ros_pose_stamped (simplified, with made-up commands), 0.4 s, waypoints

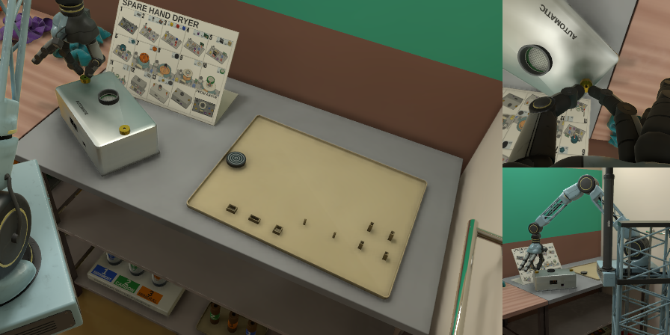R 349 632 1000, 0 0 -100, -73 68 0, 5, tips 0 -15 176, 30 125 157, 0 13 178, -30 123 159. Base. Camera 196 -561 1823, 37 59 -72, 89 -44 9
pose: {position: {x: 0.3493, y: 0.6320, z: 1.0001}, orientation: {x: -0.398, y: 0.917, z: 0.001, w: 0.001}}
gripper: {position: 0.0050}
thumb: {thumb_x: 0.0000, thumb_y: -0.0152, thumb_z: 0.1760}
index: {index_x: 0.0303, index_y: 0.1248, index_z: 0.1568}
middle: {middle_x: 0.0000, middle_y: 0.0131, middle_z: 0.1782}
ring: {ring_x: -0.0303, ring_y: 0.1226, ring_z: 0.1589}
base: {forward: 0.0000, left: 0.0000, turn_left: 0.000}

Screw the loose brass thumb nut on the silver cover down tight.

pose: {position: {x: 0.3488, y: 0.6319, z: 1.0007}, orientation: {x: -0.728, y: 0.686, z: 0.001, w: 0.000}}
gripper: {position: 0.0051}
thumb: {thumb_x: 0.0000, thumb_y: -0.0151, thumb_z: 0.1760}
index: {index_x: 0.0303, index_y: 0.1249, index_z: 0.1567}
middle: {middle_x: 0.0000, middle_y: 0.0126, middle_z: 0.1785}
ring: {ring_x: -0.0303, ring_y: 0.1255, ring_z: 0.1562}
base: {forward: 0.0001, left: 0.0000, turn_left: 0.000}
